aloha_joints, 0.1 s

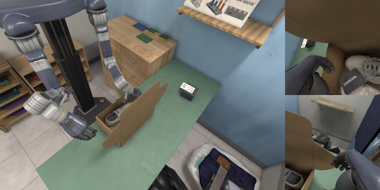R joints 14 41 9 94 26 -103 -2, 550 -252 1114, -1 39 -92, 100 0 -1, 63, tips 15 8 124, 21 86 125, 4 87 125, -13 87 122, -27 89 109. L joints -20 30 -6 73 -28 -98 62, 516 113 912, -20 2 -98, -70 -70 12, 63, tips 15 -7 125, 24 -86 126, 6 -86 125, -10 -41 64, -22 -40 57. Torso joints 698. Base. Camera 893 -340 1769, -35 50 -79, 75 66 8
[-0.353, 0.518, -0.100, 1.273, -0.493, -1.708, 1.079, 0.66, 0.015, -0.007, 0.125, 0.024, -0.086, 0.126, 0.006, -0.086, 0.125, -0.010, -0.041, 0.064, -0.022, -0.040, 0.057, 0.249, 0.709, 0.162, 1.640, 0.458, -1.803, -0.031, 0.66, 0.015, 0.008, 0.124, 0.021, 0.086, 0.125, 0.004, 0.087, 0.125, -0.013, 0.087, 0.122, -0.027, 0.089, 0.109, 0.698, 0.000, 0.000, 0.000]

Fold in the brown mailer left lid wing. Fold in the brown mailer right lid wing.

[-0.320, 0.531, -0.094, 1.425, -0.497, -1.827, 0.964, 0.66, 0.015, -0.007, 0.125, 0.024, -0.086, 0.126, 0.006, -0.086, 0.125, -0.010, -0.041, 0.065, -0.022, -0.040, 0.058, 0.265, 0.764, 0.162, 1.572, 0.463, -1.794, -0.055, 0.66, 0.015, 0.008, 0.124, 0.021, 0.086, 0.125, 0.004, 0.087, 0.125, -0.013, 0.087, 0.122, -0.027, 0.089, 0.109, 0.698, 0.000, 0.000, 0.000]
